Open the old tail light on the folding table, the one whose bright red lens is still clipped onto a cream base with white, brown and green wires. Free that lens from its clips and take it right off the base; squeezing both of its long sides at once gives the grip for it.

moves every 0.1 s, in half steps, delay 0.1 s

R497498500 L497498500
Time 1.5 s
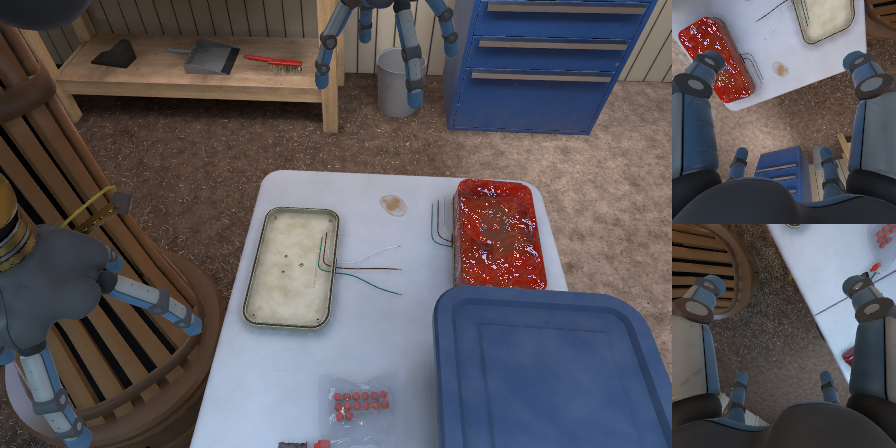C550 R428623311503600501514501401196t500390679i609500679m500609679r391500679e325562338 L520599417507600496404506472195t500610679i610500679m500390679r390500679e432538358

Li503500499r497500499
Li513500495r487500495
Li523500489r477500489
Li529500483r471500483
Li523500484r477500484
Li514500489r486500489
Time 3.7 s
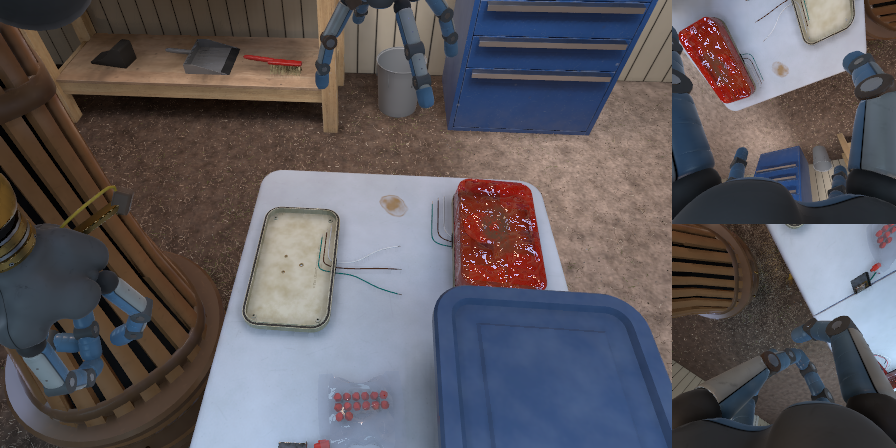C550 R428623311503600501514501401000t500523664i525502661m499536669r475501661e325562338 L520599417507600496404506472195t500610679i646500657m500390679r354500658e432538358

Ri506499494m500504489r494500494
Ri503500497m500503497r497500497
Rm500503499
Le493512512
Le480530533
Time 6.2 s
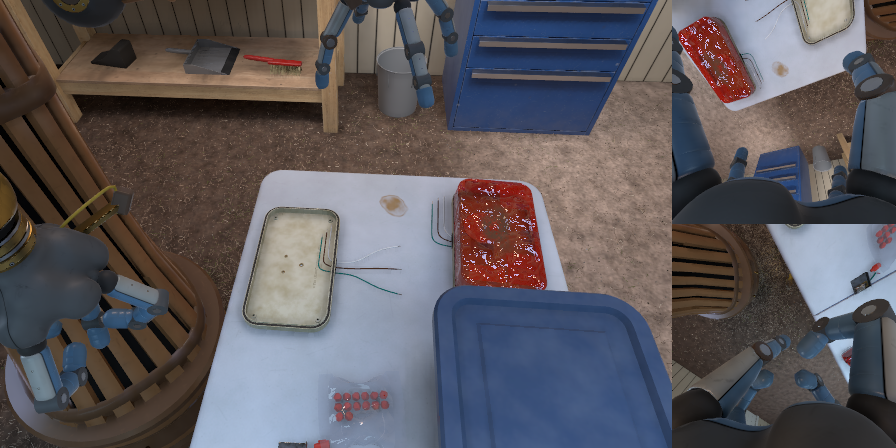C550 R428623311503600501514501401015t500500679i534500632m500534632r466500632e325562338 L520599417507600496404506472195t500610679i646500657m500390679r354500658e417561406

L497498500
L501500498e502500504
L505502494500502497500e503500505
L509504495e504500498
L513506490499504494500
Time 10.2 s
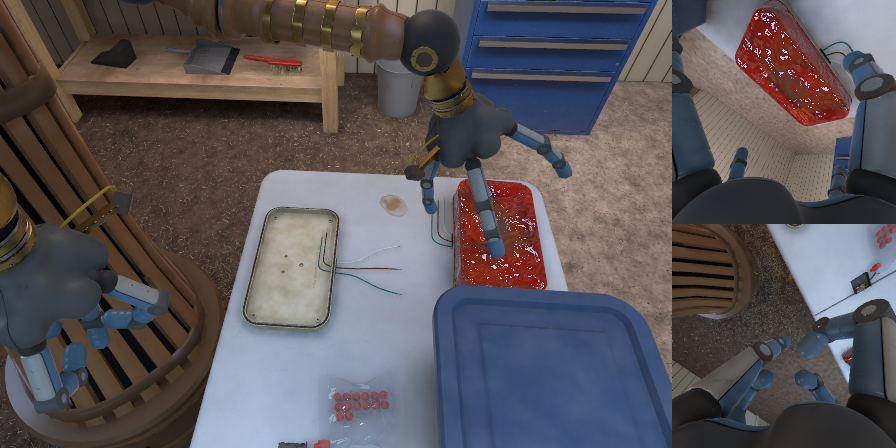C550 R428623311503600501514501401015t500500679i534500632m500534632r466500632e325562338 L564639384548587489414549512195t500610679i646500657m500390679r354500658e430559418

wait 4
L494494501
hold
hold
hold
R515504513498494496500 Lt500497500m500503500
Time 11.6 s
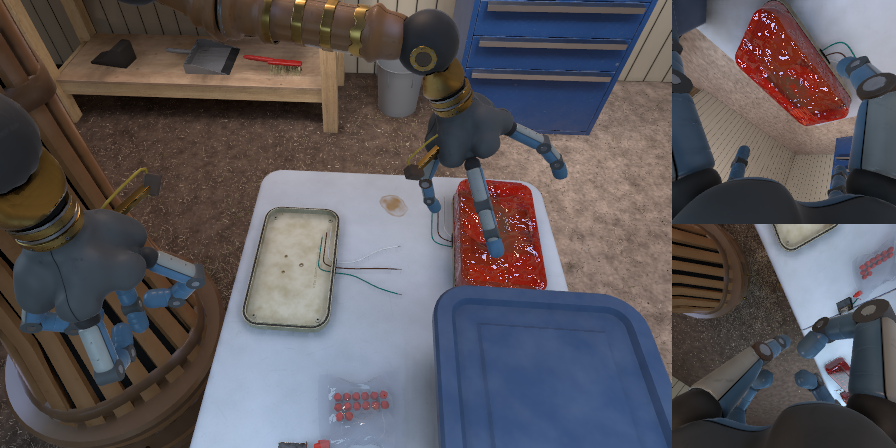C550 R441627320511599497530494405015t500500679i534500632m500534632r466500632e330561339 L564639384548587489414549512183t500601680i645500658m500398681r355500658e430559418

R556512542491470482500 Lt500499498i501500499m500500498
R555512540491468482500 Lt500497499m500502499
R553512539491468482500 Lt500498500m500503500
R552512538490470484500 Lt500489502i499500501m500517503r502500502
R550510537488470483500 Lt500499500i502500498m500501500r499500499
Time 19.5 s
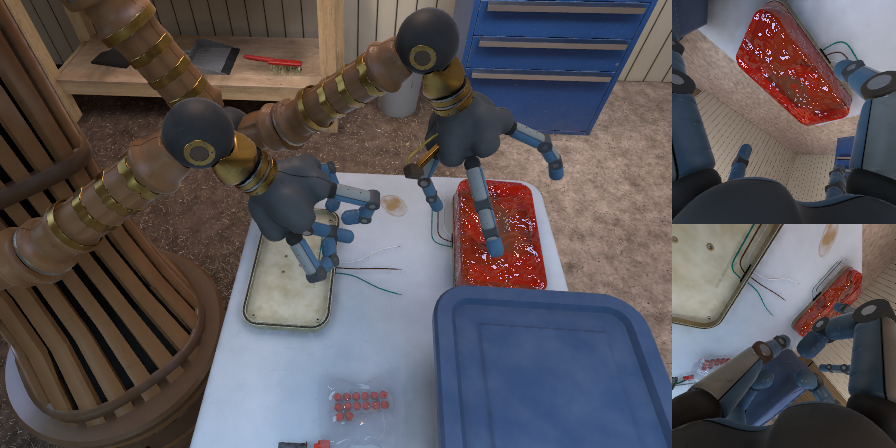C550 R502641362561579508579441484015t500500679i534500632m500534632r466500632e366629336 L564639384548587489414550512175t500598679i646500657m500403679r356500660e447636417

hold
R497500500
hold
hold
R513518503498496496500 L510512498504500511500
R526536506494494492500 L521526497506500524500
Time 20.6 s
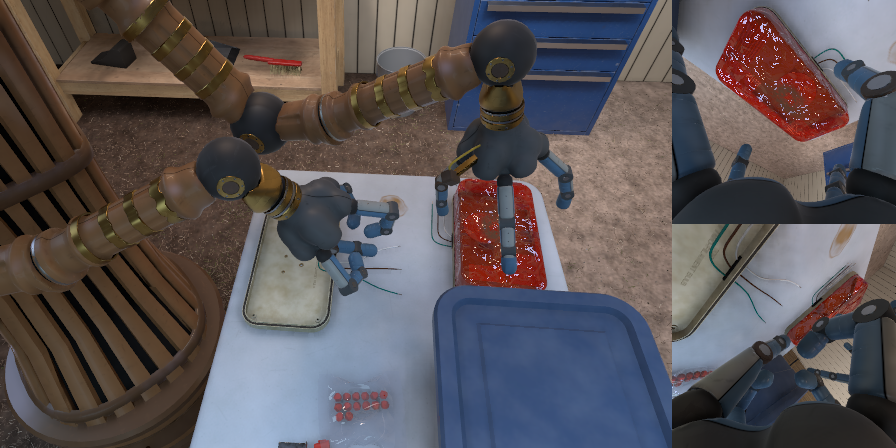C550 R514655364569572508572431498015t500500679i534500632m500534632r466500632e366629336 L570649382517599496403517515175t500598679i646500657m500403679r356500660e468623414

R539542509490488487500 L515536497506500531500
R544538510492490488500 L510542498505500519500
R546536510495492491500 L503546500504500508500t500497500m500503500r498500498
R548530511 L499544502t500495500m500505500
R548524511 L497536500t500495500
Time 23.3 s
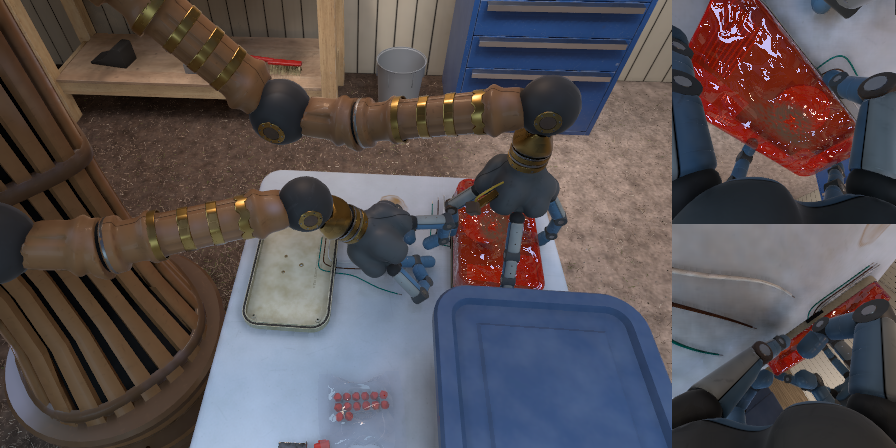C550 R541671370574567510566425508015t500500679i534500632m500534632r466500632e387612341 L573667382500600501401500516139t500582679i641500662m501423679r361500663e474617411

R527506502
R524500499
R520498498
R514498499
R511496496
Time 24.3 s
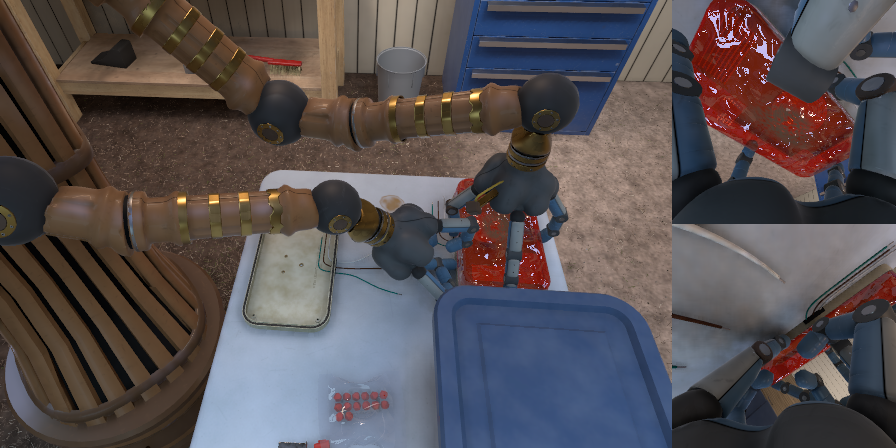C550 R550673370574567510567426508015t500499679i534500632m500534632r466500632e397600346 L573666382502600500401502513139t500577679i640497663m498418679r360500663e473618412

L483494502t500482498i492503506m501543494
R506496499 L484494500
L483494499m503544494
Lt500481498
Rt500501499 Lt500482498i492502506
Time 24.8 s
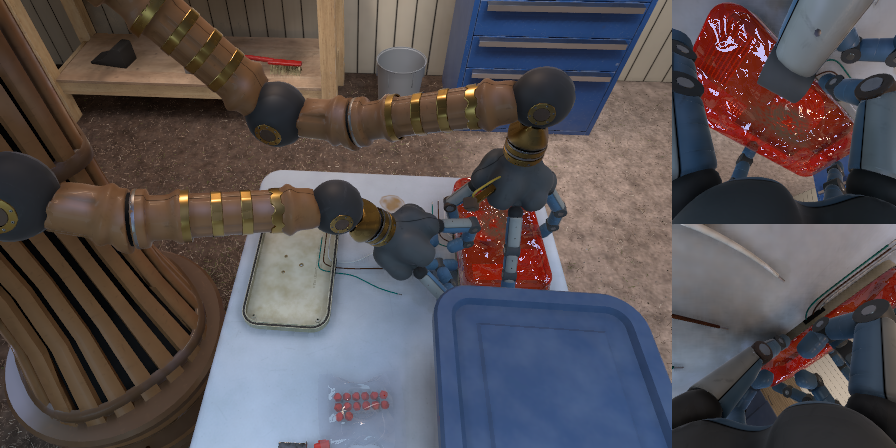C550 R550673370573567509567426508015t500500679i534500632m500534632r466500632e398599346 L572664383503600500401503513139t500575679i638498665m496417679r362500664e472619412

hold
hold
R504496501 L486500498
R506496499t500502499 L486498498
L486498498
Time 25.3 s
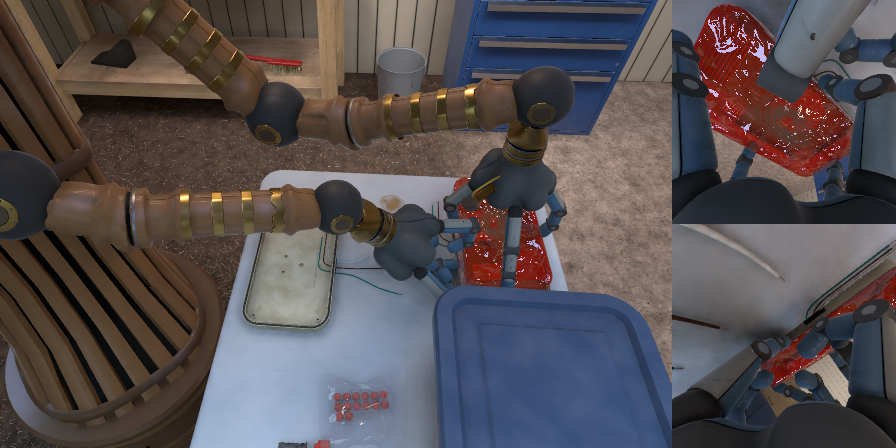C550 R550673370573567509567426508015t500500678i534500632m500534632r466500632e398598347 L572664383503600500401503513139t500574679i637498665m496416679r362500664e472619412

R506494499t500502499 L484498497
R506494499
hold
L486500498
hold
Rt500502500
R506494502 L484500497501510508500
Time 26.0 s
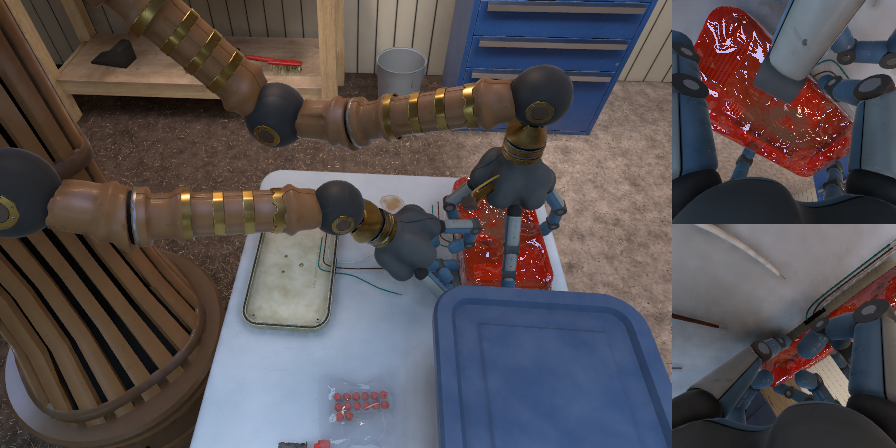C550 R550673370573567509567426508015t500500678i534500632m500534632r466500632e399598347 L571664383503600500401503512139t500574679i637498665m496415678r362500664e472619412

R507494504 L483500499
R510494503 L481502497501512508500
Rt500504498 L480502499501512508500
R509494505 L478504498501512508500i493502505
R509494505t500505497 L480504496501512508500
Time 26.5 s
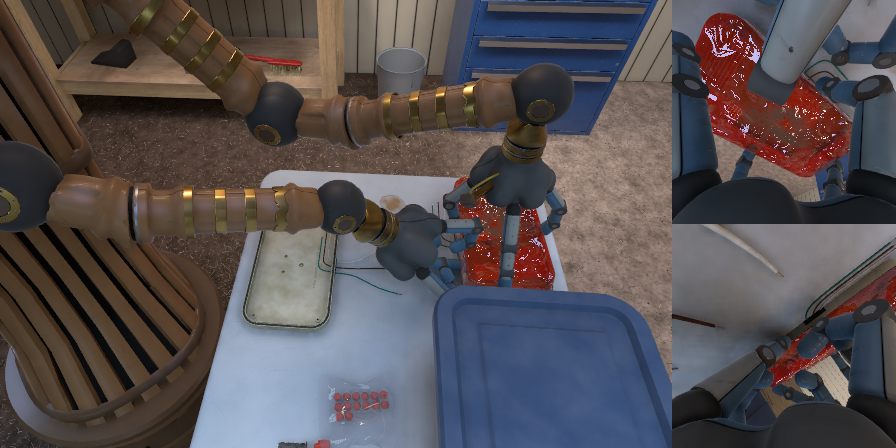C550 R551674370573567509567426508013t500502678i534500632m500534632r466500632e401595348 L571663383502600500401502515139t500570679i636498666m493411678r363501665e472619412

Rt500498500e523464519 L480504496
R508488506t500497501
Rt500500499
Rt500499500 L481508495
Rt500501499
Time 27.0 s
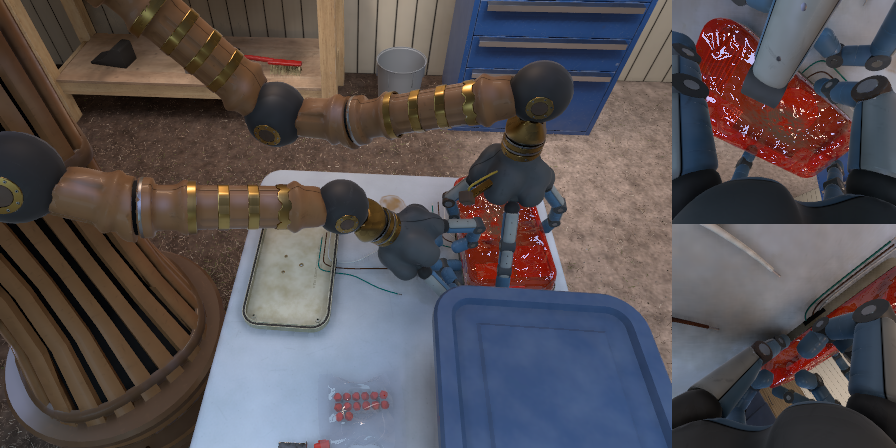C550 R552673370573567509567426508016t500499679i534500632m500534632r466500632e402593349 L570663384502600500401502516139t500568679i635497666m492409677r363502665e472619413

hold
hold
R498494506 L485510493502510510500
R492494506t500502499 L489510494503508513500
R486494507 L492510494503506515500i493502505
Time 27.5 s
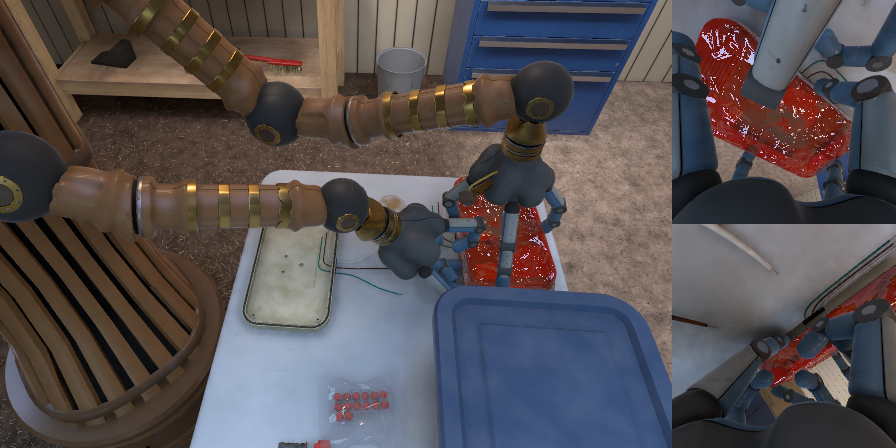C550 R552673370573568509567426508017t500498679i534500632m500534632r466500632e400596348 L571663383501600500401501516139t500568679i636499666m493410678r363501665e474618412

R484494507t500503499 L497508495503504513500
R482494506 L499506494502502510500t500487498m505549494
R479494503500500497500t500504499 L503504497502500507500t500485498m502546494
R478490508501500493500t500503499 L504502498502500504500
R478486513501500490500t500501500 L504502498502500501500t500481498m499542495
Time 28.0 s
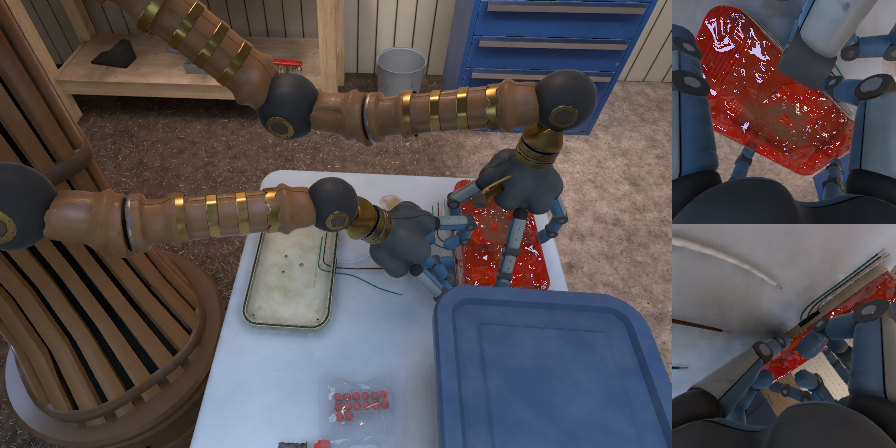C550 R548672371574566509566425508014t500501679i534500632m500534632r466500632e393606345 L572665382491600501402491516139t500575679i637504665m498416678r365502667e479613410

R481486513501500490500t500499500 L503502497502500501500
R484488510501500493500 L501502498t500479497m498540495
R489494507t500498500 L500502500502500501500
Rt500499500
Lm496540495
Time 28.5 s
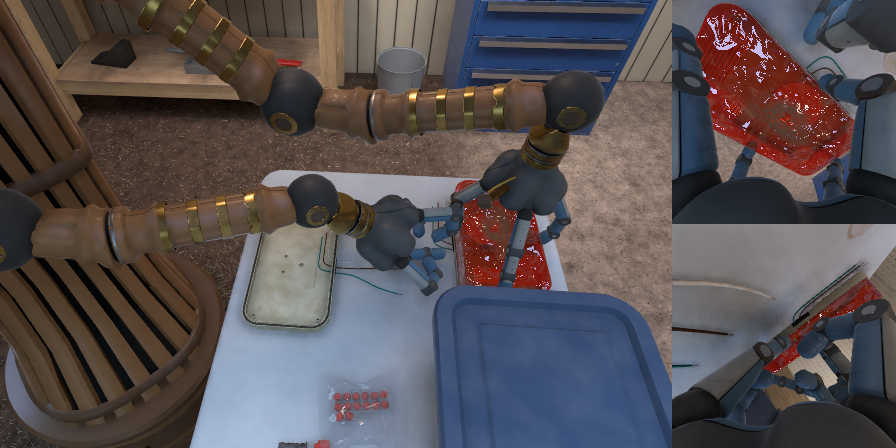C550 R544670374578562510561421507015t500500678i534500632m500534632r466500632e388612344 L573665382490600501402490516139t500575679i637504665m498417678r365503667e480611410

hold
L497498500500500500500
hold
hold
Lm495540495
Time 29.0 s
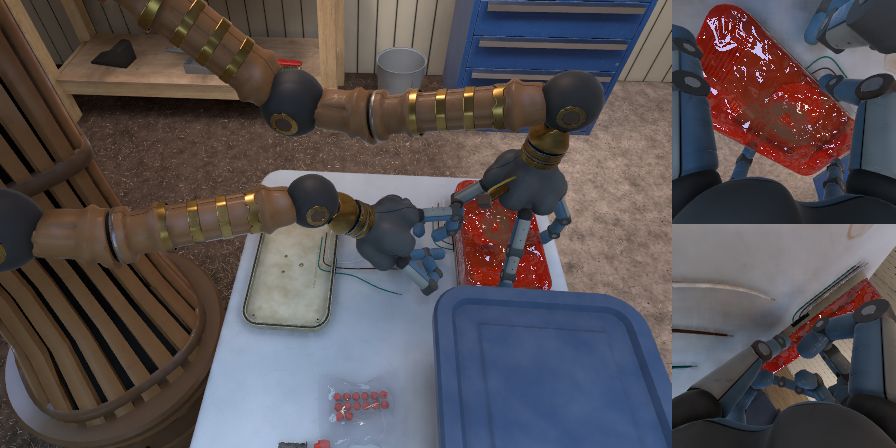C550 R544670374578562510561421507015t500500679i534500632m500534632r466500632e388612344 L573665382490600501402490516139t500575679i637503666m497417678r365503667e480612410

L497496500500500500500
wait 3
Lt501481498i496497503m496538496r503497502
Lt500490500i497499502m497518500r501499501
Lt500501500i500501500m500500501r499500500
Li499500500m500499500
Lt500501500i499500501m500499500r501500501
L497498500t500502500m500499500
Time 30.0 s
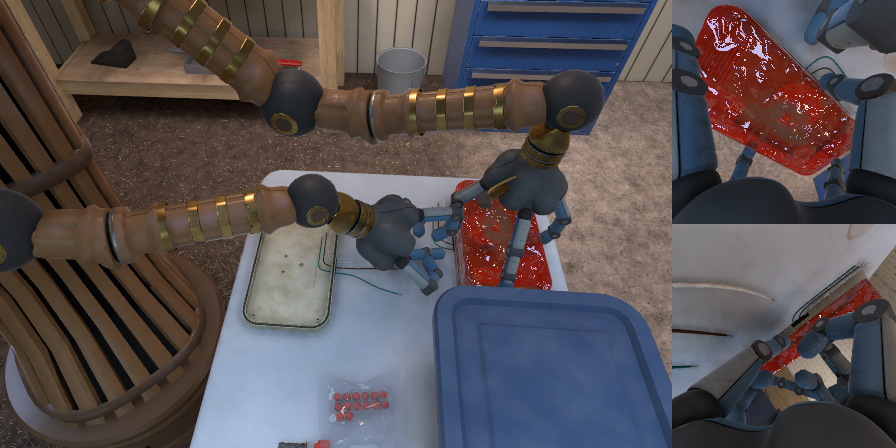C550 R544670374578562510561421507015t500500679i534500632m500534632r466500632e388612344 L573665382490600501402491516143t500577679i637503665m497415679r364504666e480612410

Lt500503500m500497500
Lt500510500i503498497m501494500r496498497
Li503497498m502496500r497497498
Lt500506500i512497489m503499500r491496492
Li510497491m502503500r493498494
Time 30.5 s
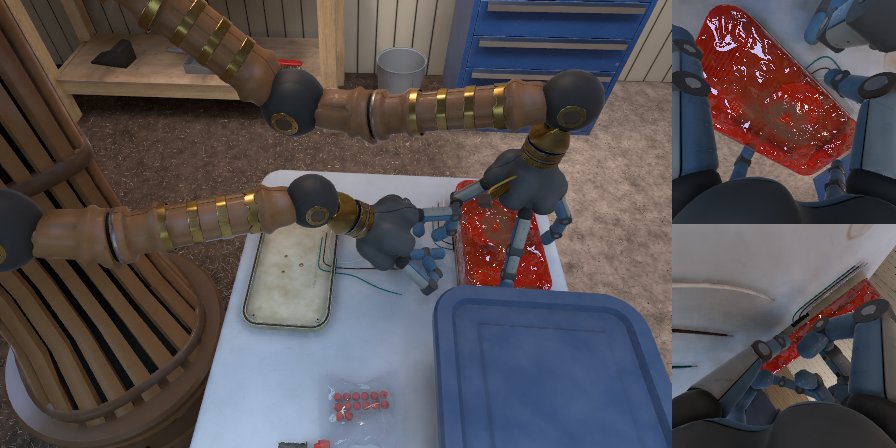C550 R544670374578562510561421507015t500500679i534500632m500534632r466500632e388612344 L573665382490600500402490516157t500587679i638501664m498410679r362501664e480612410

L497502500501496496500i506499494r494499494
L498508499501492490500i501500499r497500497
L497510497500492487500
L497508497499494486500
L496504499498496490500
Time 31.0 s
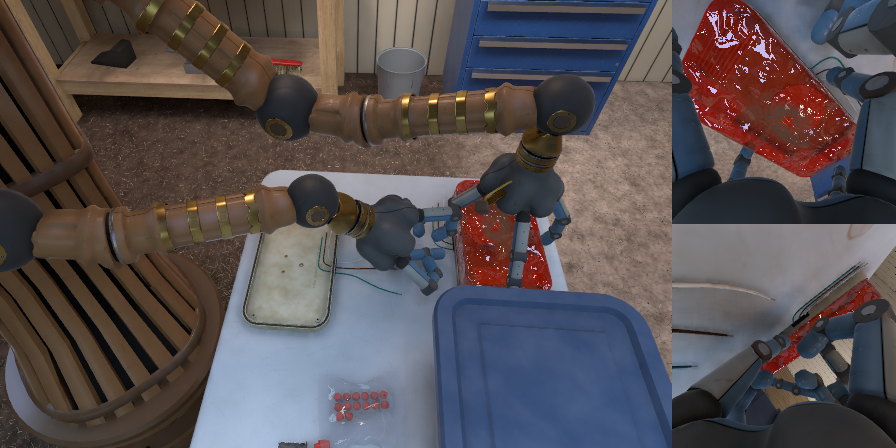C550 R544670374578562510561421507015t500500679i534500632m500534632r466500632e388612344 L573667382496600501401496512155t500587679i646500657m499412679r355500658e477615410

hold
hold
Lm501501500
Lt500495499m501507500
Lt500490499m500512500
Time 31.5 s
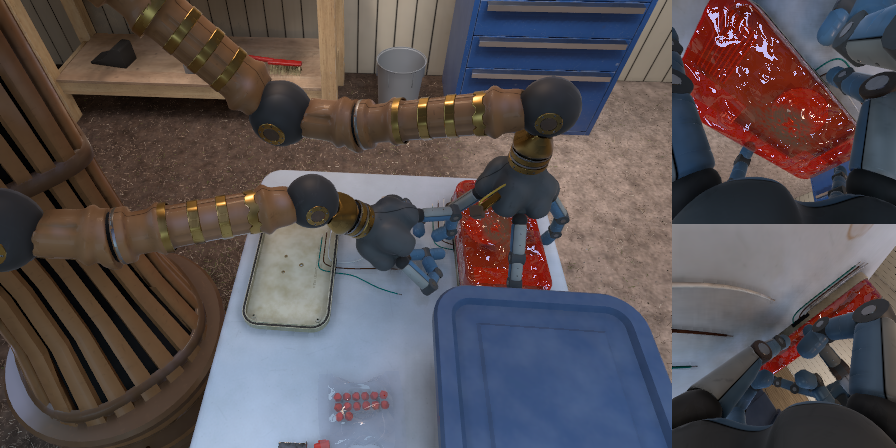C550 R544670374578562510561421507015t500500679i534500632m500534632r466500632e388612344 L573667382500600500401500510154t500587679i646500657m500413679r355500658e474617411

Lt500489500m500513500
Lt500492500m500500501
Lt500499501i499500501m500508501r501500501
Lt500491500i493500506m500522499r505500505
Lt500483499m500537496r508500506
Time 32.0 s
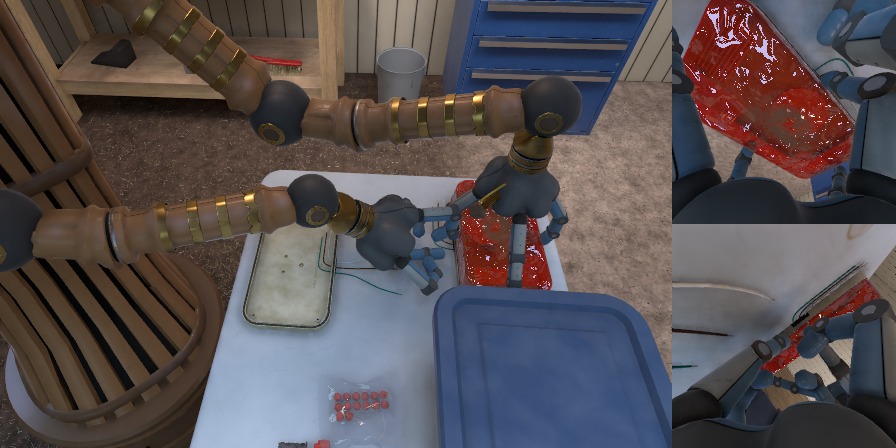C550 R544670374578562510561421507015t500500679i534500632m500534632r466500632e388612344 L573667382500600500401500510141t500581679i645500659m500419679r355500659e474617411

Lt500479498i492500506m500536495r508500506
Lt500475498i492500506m500537495r508500506
Li492500506r508500506
hold
Li492500506
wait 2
R511496499501498498500
R523496498
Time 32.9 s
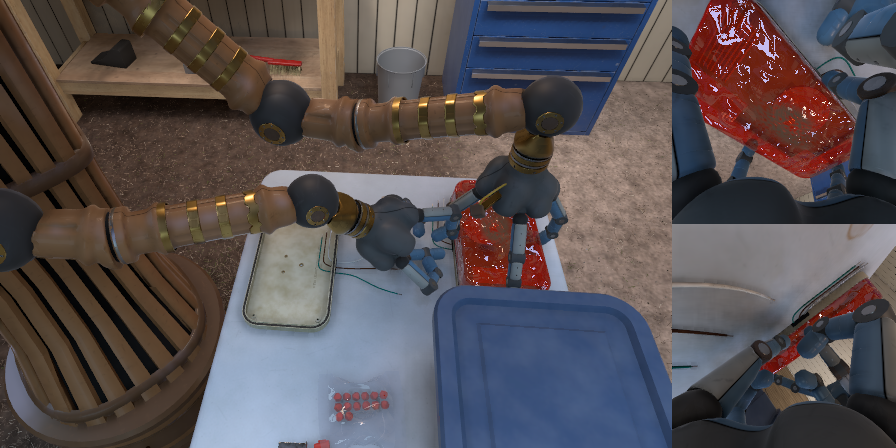C550 R545670374578562510561421507015t500500679i534500632m500534632r466500632e389610344 L573667382500600500401500510139t500580679i640500662m500421679r360500662e474617411

R524494499500496500500
R518496500
R513496497
R507496498
R503500500 L494500501501500498500
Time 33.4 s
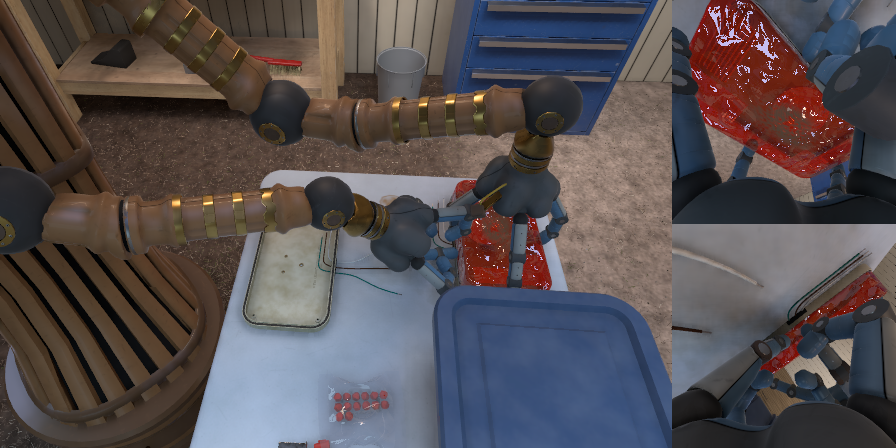C550 R550670374578562512561421508015t500500678i534500632m500534632r466500632e395603346 L573667382500600500400500510139t500580679i640499663m500421679r360500662e475617411

R501504498
R500506500498498499500t500499501
R500506500
R500506500
R500506500t500494503
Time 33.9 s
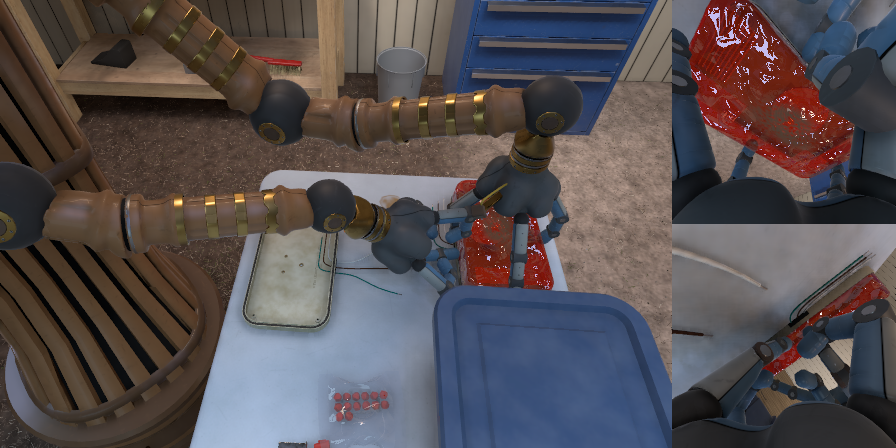C550 R551671374578561512561421509011t500504677i534500632m500534632r466500632e395603346 L573667382500600500400500509139t500579679i640498663m500420679r360499662e475617411

Rt500493504
R502504501t500491505 L493500499
Rt500490506
Rt500489506
Lm501539494
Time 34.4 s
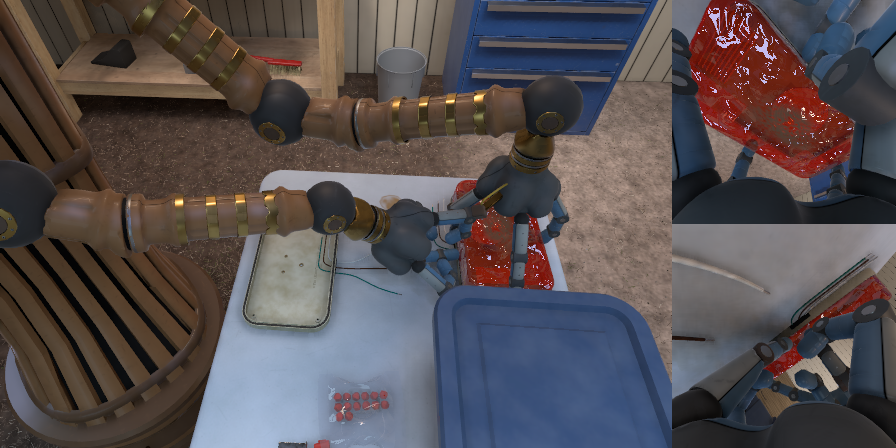C550 R551672374578561512561421509011t500504677i534500632m500534632r466500632e396602347 L574667382501600500400501509139t500579679i640498663m499420679r360499662e475617411

Rt500491504
R498508499t500491504 L493500499
R497512500t500490505 L494500501
R496514499t500489506 L496498499
R496514499t500487507
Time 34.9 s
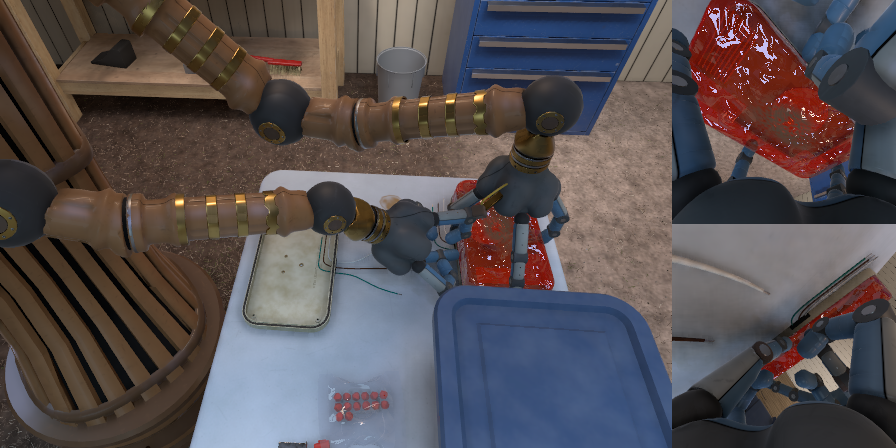C550 R551672374578561512560421509011t500504676i534500632m500534632r466500632e396602347 L574667382501600500400501509139t500579679i640498663m499420679r360499662e475617411

R496514499t500485508 L497494500
Rt500484508 L497492500
hold
R494510501t500484508
Rt500481510
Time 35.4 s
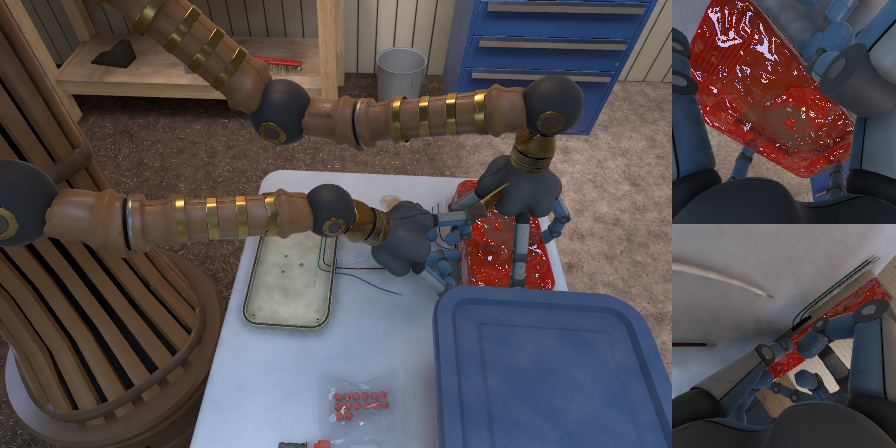C550 R551673374579561512560420509009t500506675i534500632m500534632r466500632e396602347 L574667382501600500400501509139t500579679i640498663m500420679r360499662e475617411

Rt500479510
Rt500478511
R494516501t500477511 L496490499
R493518499t500477511 L497488500
R493520499 L497488500502500504500
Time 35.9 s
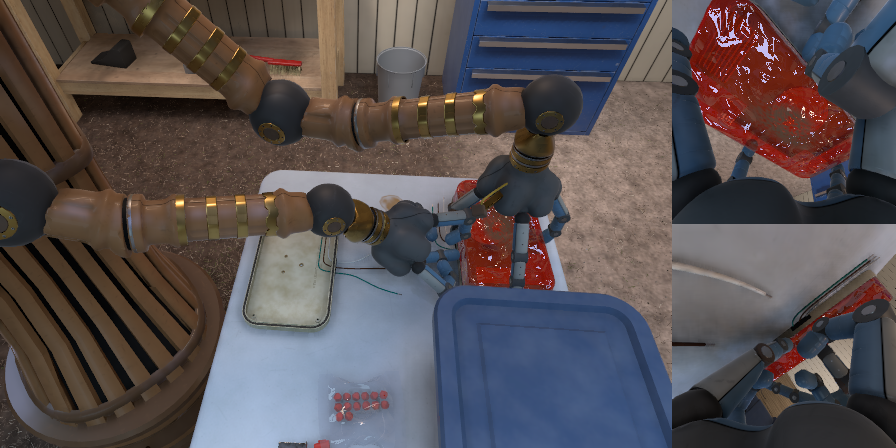C550 R551672374579560512560420509009t500506676i534500632m500534632r466500632e396602347 L574667382502600500400502509139t500579679i640499663m500420679r360499662e474617411

R493522499 L497486500
R492522501 L496482499
L496482499
Rt500473512
Rt500472512
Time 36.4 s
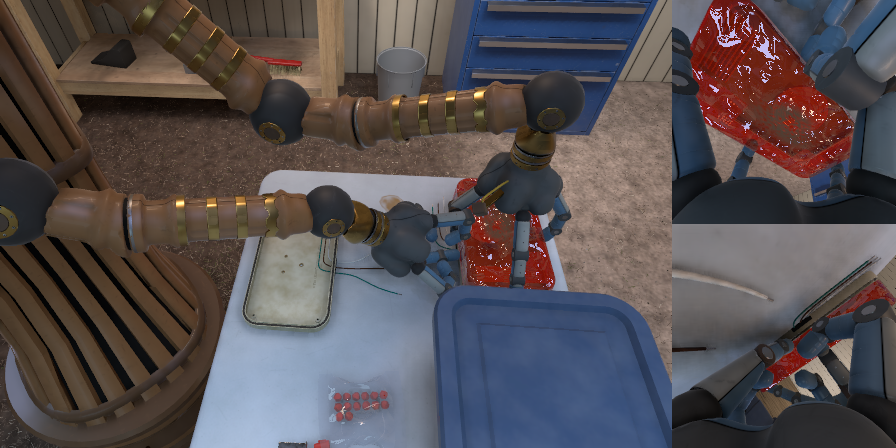C550 R551673374579560512559420509008t500507675i534500632m500534632r466500632e396602347 L574664381501600500400501509139t500579679i639499663m500420679r360500663e475616410

Rt500470513
hold
R490516499
R491500498t500471514 L499494502500502503500
R491486498t500470514 L499492502
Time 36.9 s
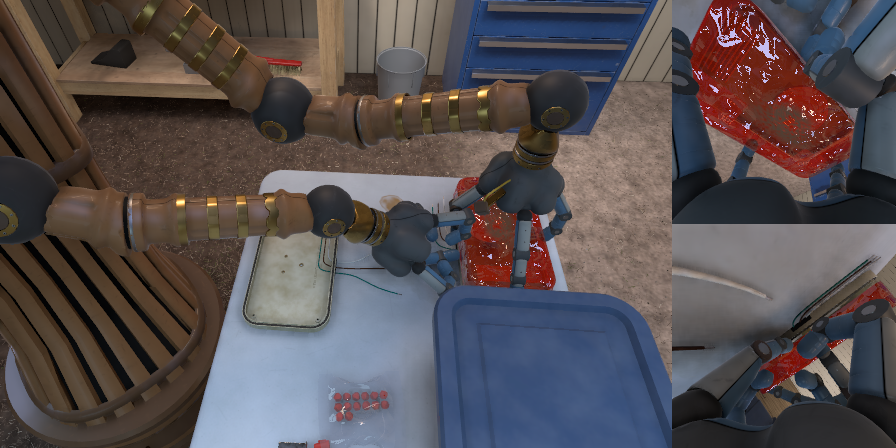C550 R551672374579560512559420509013t500502677i534500632m500534632r466500632e396602347 L574665382499600500400499510139t500579679i639499663m500420679r360500663e476615410

R472486493t500471512 L497484500
R449492489t500485506 L497476500499500502500
R432488485t500499501 L496464499
R422484482t500504499 L493458499
R426480483t500510496 L490462499
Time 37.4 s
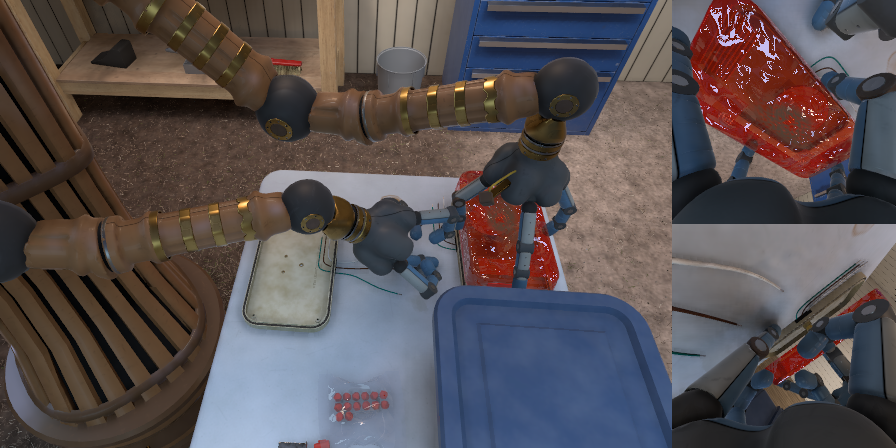C550 R538668370578561512561421509031t500484686i534500632m500534632r466500632e381618339 L573658381498600500400498510139t500579679i639499663m500420679r360500663e477614410

R449482486t500514494 L490474499
R469488490t500513494 L490484499i492501506m502538494r508500506
R475492492500500503500 L487488500
R474490491 L487486500
R475490490 L488484498e503498505
